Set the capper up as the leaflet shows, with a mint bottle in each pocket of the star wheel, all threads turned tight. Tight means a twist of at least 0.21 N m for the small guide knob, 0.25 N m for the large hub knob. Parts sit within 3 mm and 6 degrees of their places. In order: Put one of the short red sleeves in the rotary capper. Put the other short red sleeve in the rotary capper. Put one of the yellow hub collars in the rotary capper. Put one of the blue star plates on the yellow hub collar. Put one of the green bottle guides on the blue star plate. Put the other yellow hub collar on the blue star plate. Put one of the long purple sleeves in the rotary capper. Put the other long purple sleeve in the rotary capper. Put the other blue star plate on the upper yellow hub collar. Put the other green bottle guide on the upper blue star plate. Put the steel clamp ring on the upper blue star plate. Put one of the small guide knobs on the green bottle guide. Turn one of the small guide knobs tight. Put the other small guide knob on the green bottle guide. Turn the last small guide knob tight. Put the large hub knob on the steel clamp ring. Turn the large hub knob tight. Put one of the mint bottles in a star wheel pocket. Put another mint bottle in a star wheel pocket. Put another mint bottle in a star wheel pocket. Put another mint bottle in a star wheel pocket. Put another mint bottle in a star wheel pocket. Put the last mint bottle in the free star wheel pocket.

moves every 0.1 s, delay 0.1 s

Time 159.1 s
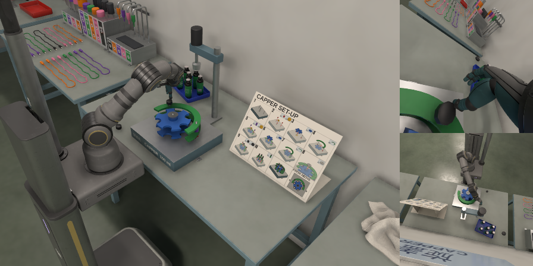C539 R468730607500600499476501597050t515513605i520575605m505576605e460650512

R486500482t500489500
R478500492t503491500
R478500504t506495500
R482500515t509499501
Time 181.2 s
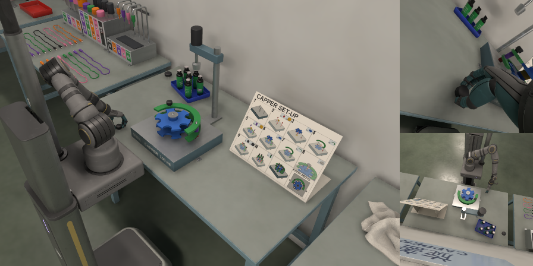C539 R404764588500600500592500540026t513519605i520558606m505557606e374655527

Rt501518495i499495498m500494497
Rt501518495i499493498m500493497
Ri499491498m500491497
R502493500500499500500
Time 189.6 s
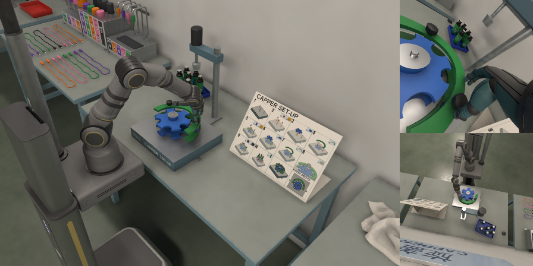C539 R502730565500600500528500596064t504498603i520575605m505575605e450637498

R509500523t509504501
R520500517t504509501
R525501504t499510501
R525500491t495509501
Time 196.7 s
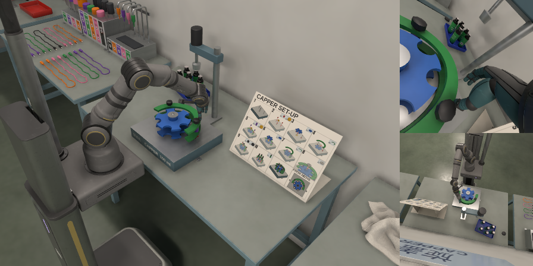C539 R508731568500600500528500596048t512515605i520575605m505575605e454640501

R480501487t500486499
Rt504488500
R490500498t507491500
Rt508496501
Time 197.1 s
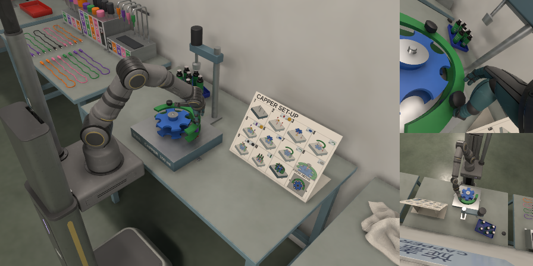C539 R504731563500600500528500596061t506501603i520575605m505575605e451638498

Rt505500500
Rt501504501
Rt500505501
hold
R500500499500499500500t499503500i500499500m500499500
R500500498500497500500t500512500i500495500m500495499
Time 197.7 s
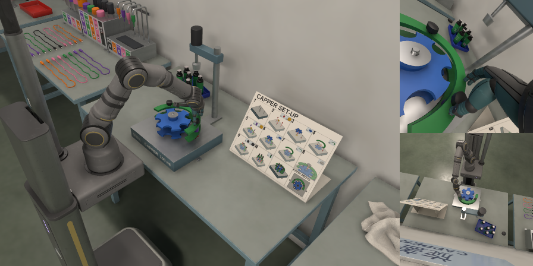C539 R503731563500600500528500596062t513500605i520575605m505575605e450637498

R499499497500495500500t500520499i500491500m500491499
R499499496500493500500t501529497i499487499m500487498
R499499497500493500500t500522498i499492500m500492499
R500499498500493500500t500524496i500490499m500490499
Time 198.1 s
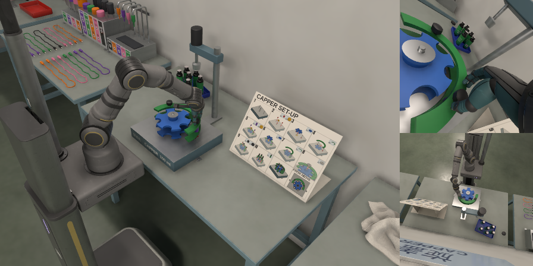C539 R502731561500600500523500597042t515510605i519564605m505564604e450637497

R500499499500493500500t498501500i501503501m500503502
R500498499500492500500t497500500
R499498498500492500500t497502499i501504500m500503501
R499498496500492500500t497504499
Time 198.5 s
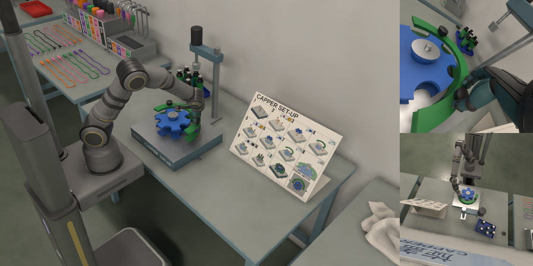C539 R502731561500600500516500599040t515511605i520564606m505564605e451638496

R498499495500493500500t499503500i500498500m500499500
R499499496500493500500t501510499i499494499m500496499
R499500496500494500500t502519496i499489498m500491497
Rt502523494i499488497m500488497
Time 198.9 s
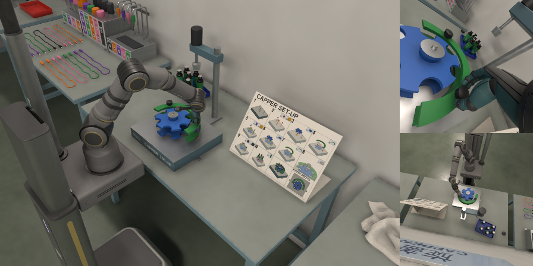C539 R501731559500600500506500600031t513518604i520561605m505562605e452638495

Rt500497501i501503501m500502501
R500499501i500505501
Rt500506499i500499500m500499500
Rt501520495i499490498m500491498
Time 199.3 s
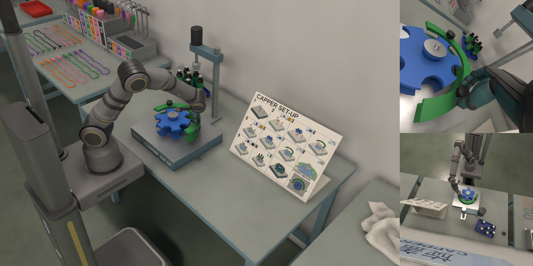C539 R501731559500600500504500600030t513518605i520561605m505561605e452638494

Rt503529489i498485496m500486495
hold
Rt503528489i498487496m499487495
Rm499487496
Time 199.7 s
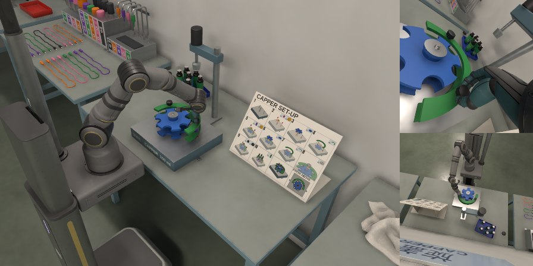C539 R501731559500600500504500600022t513522604i520557605m506557604e452638494

hold
Rt503526490i499489497m500488496
Rt502524491m500490496
Rt502522492i499491497
R500500501500502500500t502521493i499492498m500491497
R500500501500518500500t502520493m500492497
R500500501500538500500t502519494
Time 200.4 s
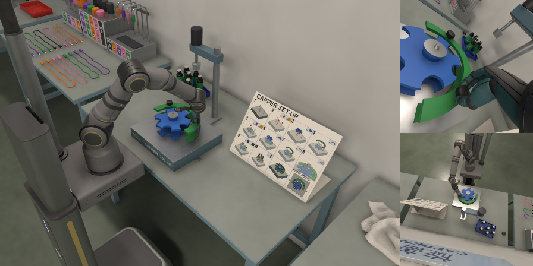C539 R501731559500600500505500600022t513522604i520556605m505557605e452638494

R500500501500550500500
R500500500499552500500t502519494i499493498
R500501500499548500500
R500501500500541500500t503518495
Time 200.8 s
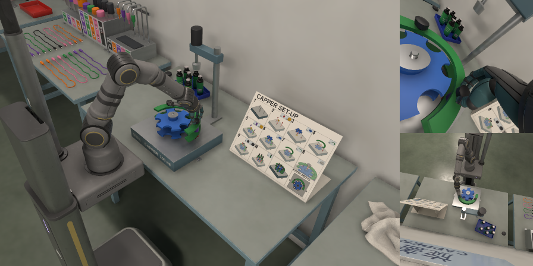C539 R501731559500600499553501584022t512522604i520556605m505557605e444634497

R500500500501534499500
R500500499501529500500t504519494
R500501499500527500500e470502536
R501501499500527500500t506520494i498492498m500490497
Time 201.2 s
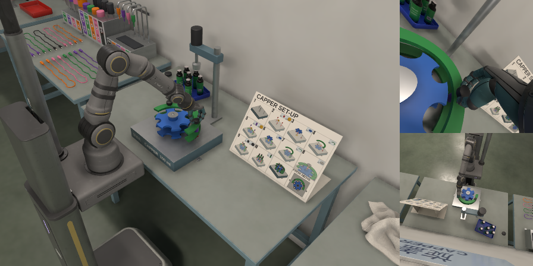C539 R501731559499600500581500558022t510522604i521556605m505558605e434631508

R501501499499531500500t507521493i498491498m499489496
R501501499499536500500m499488496e457519553
R501500499499542499500
R501500498499549499500
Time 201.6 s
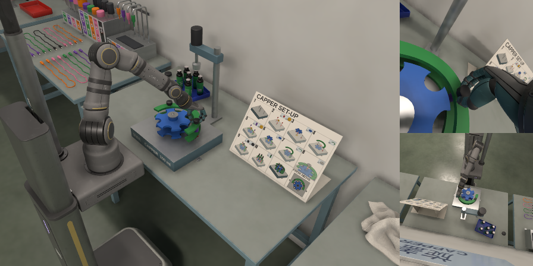C539 R501731559499600500596501527022t510523604i520557605m505558605e423634522

R501499498499557499500e457553560
R501499498499563499500t509520493m500489496
R501500498499566499500
R500500497499567499500t509518494i498493498m499488496
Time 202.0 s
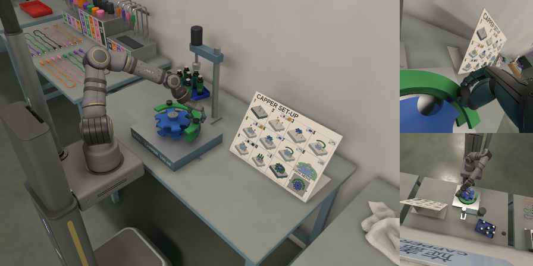C539 R501731559499600501594501466022t509523604i521555605m506559605e409649540

R500500497499565500500
R499500497499549500500t512517495
Rt514517495m499489496
Rt514517495
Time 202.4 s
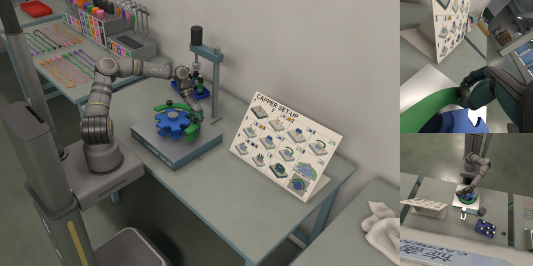C539 R502731559501600500554500416022t510523604i521556605m506559605e413665551

Rt510516495i498493498
hold
Rt508517495i497492498
R500500498500511501500t508524491i497488496m499486495
R500500498500533501500t508527489i497487495m499485494
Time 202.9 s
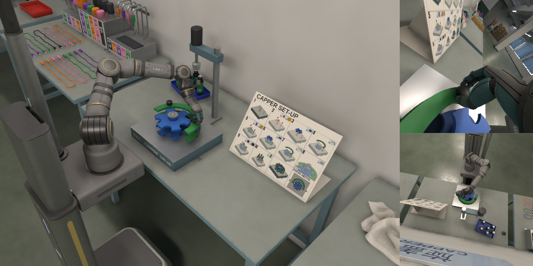C539 R501731559501600500550499413022t513523604i521557605m506558605e415667551

R500500498500544501500i497486495
R499500498500536500500t510527489
hold
Rt515528488i497488496
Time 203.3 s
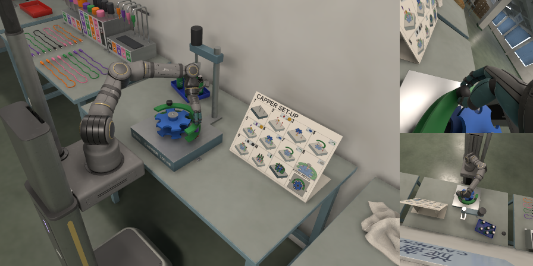C539 R502731559501600500514500401021t508523604i521555604m506558605e424671552

Rt516528489
hold
Rt511522492i498490497m499489495
Rt505509498i499496499m499496499
Rt499500500i500501500m500501500
Rt500499500m500502500
